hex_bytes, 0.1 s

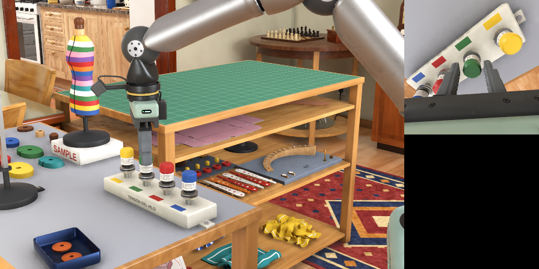R -118 369 1089, 0 100 0, -21 0 98, 37. Base. Camera 465, 0 29 96, 100 0 0

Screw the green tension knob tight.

8047F57F87F880A566A9B800800800
